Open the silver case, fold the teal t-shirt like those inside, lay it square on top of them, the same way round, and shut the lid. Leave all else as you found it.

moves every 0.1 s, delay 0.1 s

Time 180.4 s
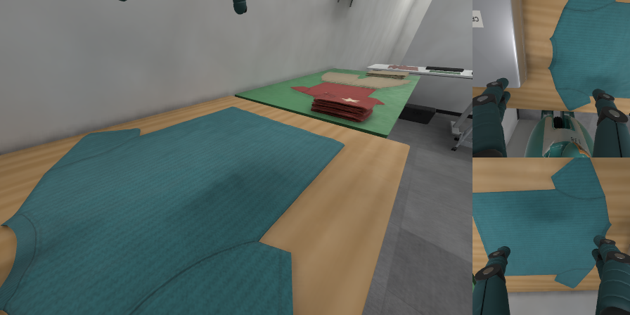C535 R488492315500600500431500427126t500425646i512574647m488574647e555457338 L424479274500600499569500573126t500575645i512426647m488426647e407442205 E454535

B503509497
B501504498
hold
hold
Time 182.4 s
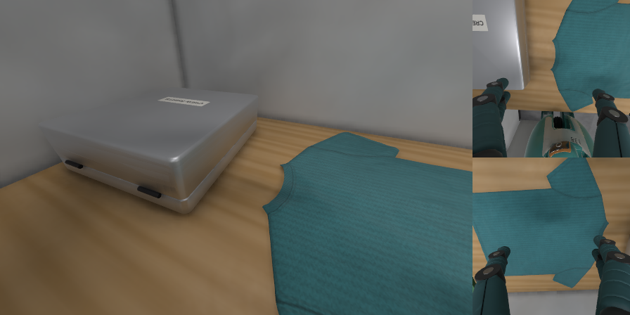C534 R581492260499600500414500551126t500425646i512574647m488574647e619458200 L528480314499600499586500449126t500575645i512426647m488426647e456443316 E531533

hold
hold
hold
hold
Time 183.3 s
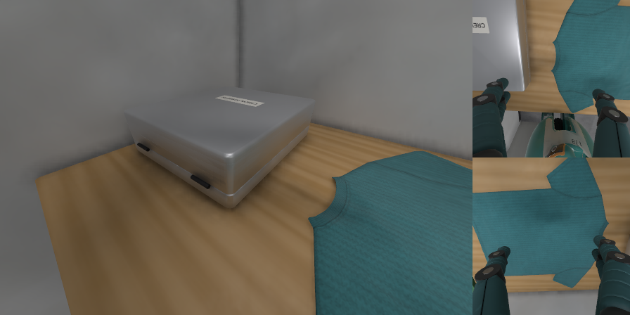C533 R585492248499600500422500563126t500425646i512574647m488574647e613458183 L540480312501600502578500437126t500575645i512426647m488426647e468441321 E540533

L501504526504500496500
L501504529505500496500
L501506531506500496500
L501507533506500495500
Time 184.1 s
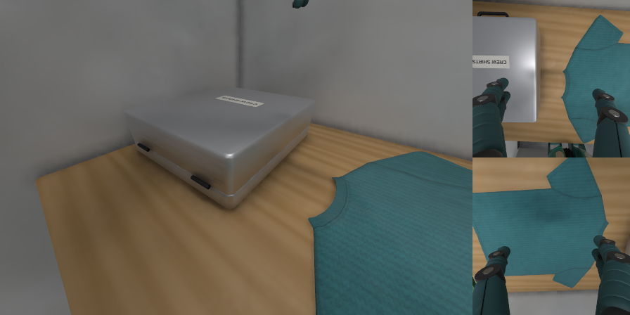C533 R585493248499600500422500563126t500425646i512574647m488574647e613458183 L541486343516597519577500437126t500575645i512426647m488426647e460445325 E540533

L501507540507500494500
L501507541508500494500
L501508542508500494500
L501508542508500494500
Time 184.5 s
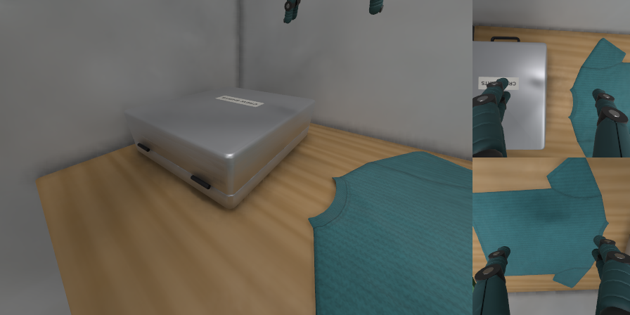C533 R585493248500600500422500563126t500425646i512574647m488574647e613458183 L542489361524592530577500437126t500575645i512426647m488426647e456449327 E540533

L501507542508500494500
L501507541508500494500
L501507541507500494500
L501508540507500494500
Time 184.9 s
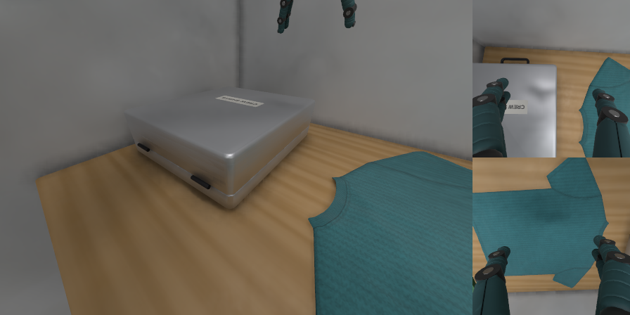C533 R585493248500600500422500563126t500425646i512574647m488574647e613458183 L542491377531587538577500437126t500575645i512426647m488426647e455453328 E540533

L502507539507500494500
L501507537507499494500
L501507535507499495500
L501507534507500495500
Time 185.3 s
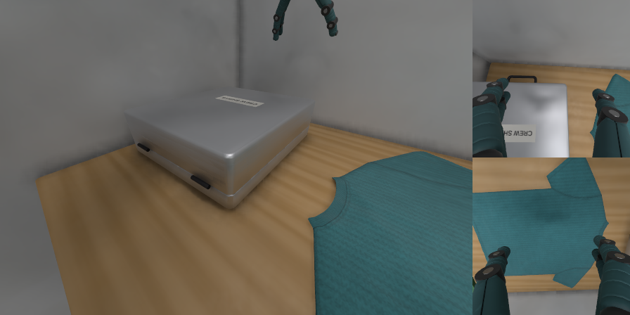C533 R585493248500600500422500563126t500425646i512574647m488574647e613458183 L543495395538579547578500437126t500575645i512426647m488426647e457457328 E540533

L501506532506500495500
L501505529505500496500
L501505527505500496500
L501504524505500496500
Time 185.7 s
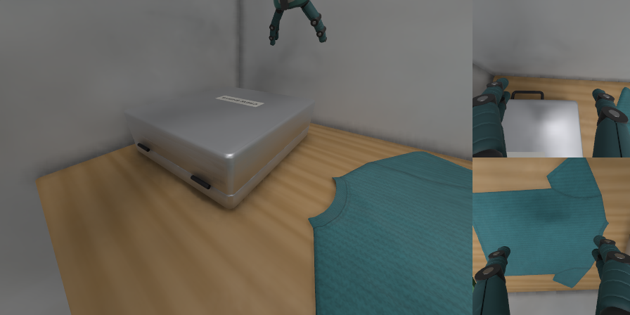C533 R585493248500600500422500563126t500425646i512574647m488574647e613458183 L543497408543573553578500437126t500575645i512426647m488426647e461461328 E540533

L500504520504500497500
L501503511
L500501504
hold
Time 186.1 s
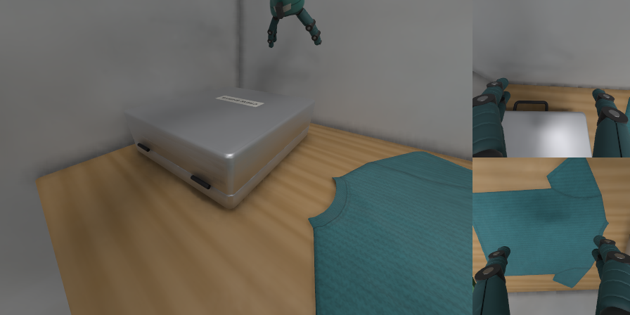C533 R585493248500600500422500563126t500425646i512574647m488574647e613458183 L544498412544571555578500437126t500575645i512426647m488426647e465463327 E540533

hold
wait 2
L501501500
hold
L501501500
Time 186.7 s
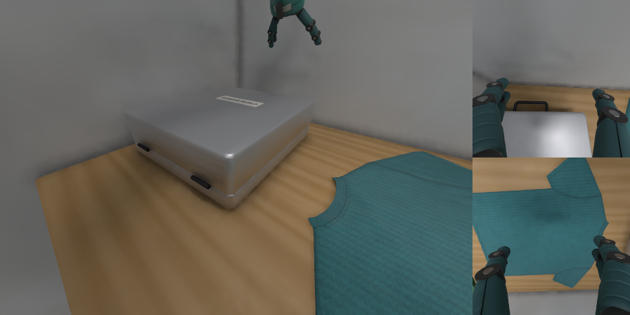C533 R585493248499600500422500563126t500425646i512574647m488574647e613458183 L544498412544571555578500437126t500575645i512426647m488426647e465463327 E540533

hold
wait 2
L499500500
L498500501 B500500499
L497500501500499500500 B500500498
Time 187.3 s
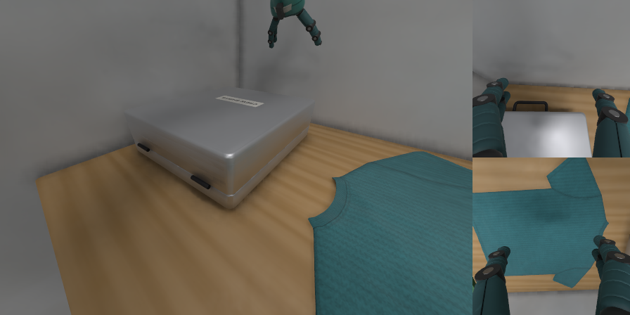C533 R585493248499600500422500563126t500425646i512574647m488574647e613458183 L544498412544571555578500437126t500575645i512426647m488426647e465463327 E540533

L496500501 B499501496
L494500502500499500500 B499501495
L492500502 B499501494
L491499503500499500500 B500501493
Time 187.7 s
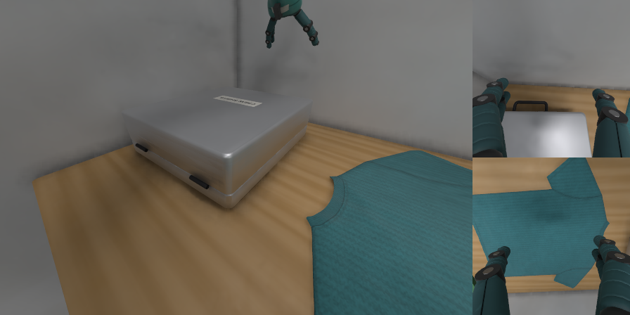C533 R585493248500600500422500563126t500425646i512574647m488574647e613458183 L541498413544571556579500438126t500575645i512426647m488426647e462463328 E540533

L491500503500498500500 B500502492
L490500503500498500500 B499502491
L487500504500498500500 B499502489
L485499503500498500500 B499502488
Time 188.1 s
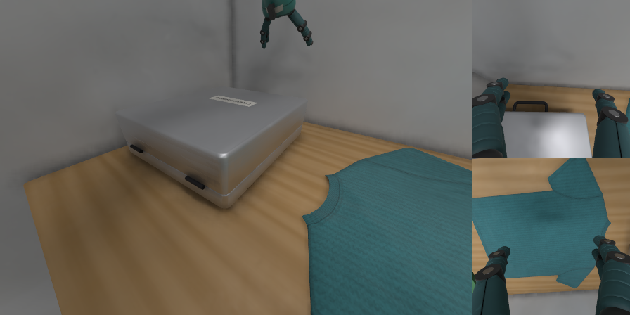C533 R585493248499600500422500563126t500425646i512574647m488574647e613458183 L536498414542571557581500441126t500575645i512426647m488426647e458463329 E540533

L485500503500497500500 B499502487
L483501505500497500500 B499503487
L482500505500497500500 B498503485
L481500505500497500500 B498503484
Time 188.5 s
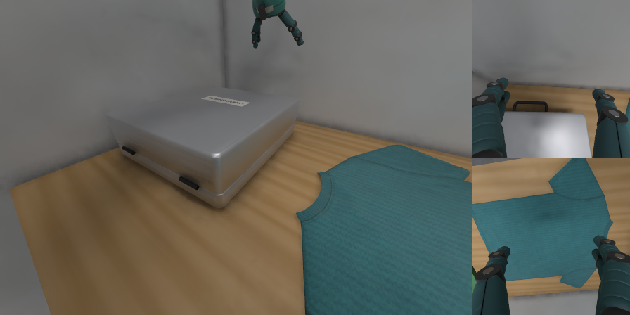C533 R585493248499600500422500563126t500425646i512574647m488574647e613458183 L529498416540571559583500444126t500575645i512426647m488426647e452463330 E540533

L479500504500497500500 B498503483
L479500503500497500500 B499504483
L478501504500496500500 B499504482
L476500505500496500500 B498504481
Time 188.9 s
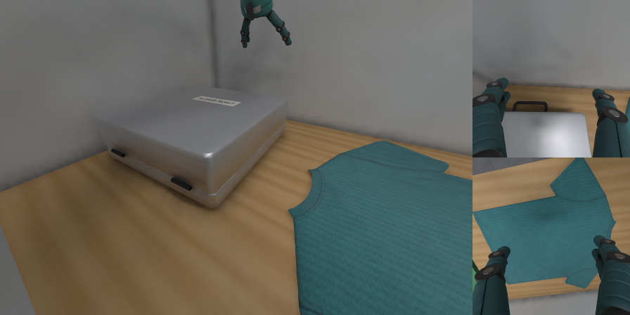C533 R585493248499600500422500563126t500425646i512574647m488574647e613458184 L519498418536571561586500449126t500575645i512426647m488426647e444462330 E540533

L475499504500496500500 B498504480
L475498502500496500500 B498504479
L474500503500496500500 B498504479
L473502504500496500500 B498504478
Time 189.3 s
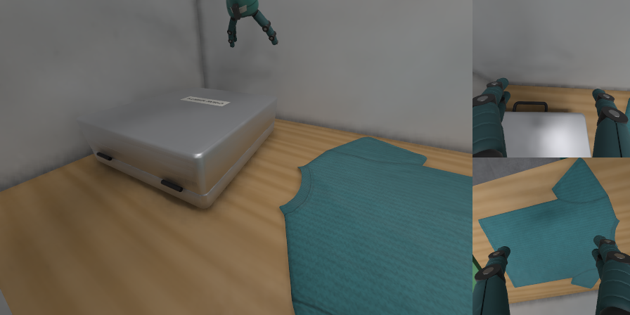C533 R585493248499600500422499563126t500425646i512574647m488574647e613458184 L507498419532571563589500454126t500575645i512426647m488426647e435461330 E540533

L472500503500496500500 B498504478
L472499502500495500500 B498504477
L471499501500495500500 B498505476
L471500501500495500500 B498505476
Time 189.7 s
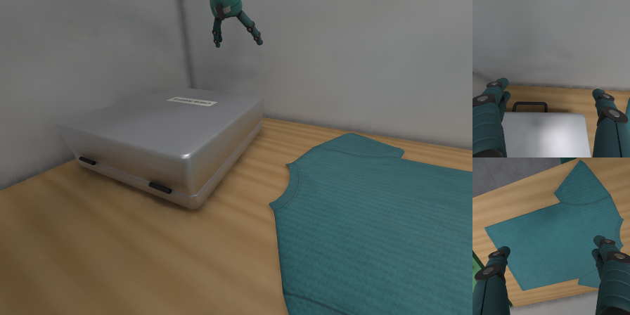C533 R585493248499600500422499563126t500425646i512574647m488574647e613458183 L497498420528571565592500460126t500575645i512426647m488426647e427460329 E540533

L470500501500495500500 B498505476
L469500500500495500500 B498505475
L469500499500496500500 B498505475
L469500499500495500500 B498505475
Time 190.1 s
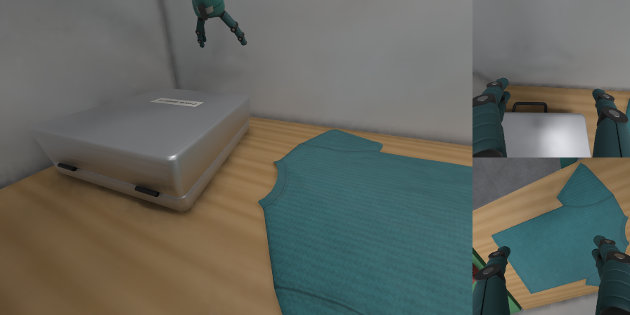C533 R585493248499600500422499563126t500425646i512574647m488574647e613458183 L483498420524570567594500466126t500575645i512426647m488426647e417459327 E540533

L469500499500495500500 B497505475
L469500498500495500500 B497505475
L469499497500495500500 B498505475
L469500497500495500500 B498505474
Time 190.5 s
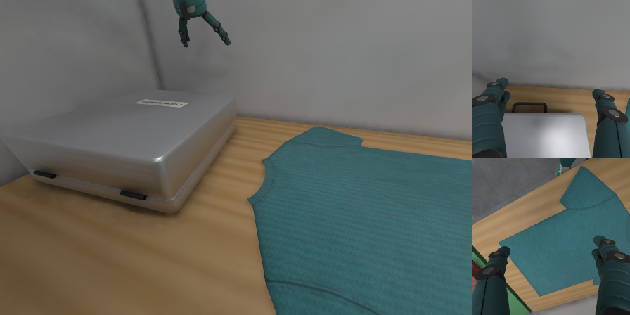C533 R585493248499600500422499563126t500425646i512574647m488574647e613458183 L470498419519570569597500474126t500575645i512426647m488426647e409457323 E540533

L470501497499495500500 B498505474
L470500495499495500500 B498505475
L470499494500495500500 B498505476
L470500494500495500500 B498504476
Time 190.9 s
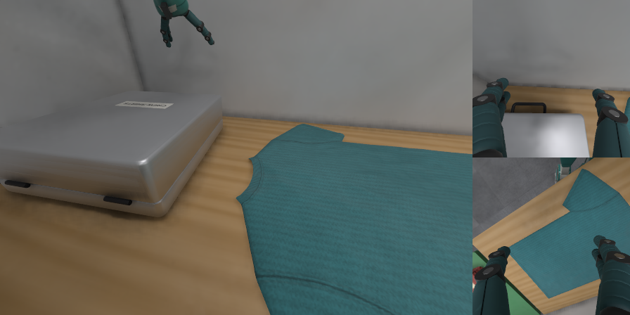C533 R585493248499600500422499563126t500425646i512574647m488574647e613458183 L457498416514571570598500481126t500575645i512426647m488426647e401455318 E540533

L470500495500496501500 B498504476
L471500494500496500500 B498505476
L473500493500495500500 B497505476
L472500493500495500500 B498505477
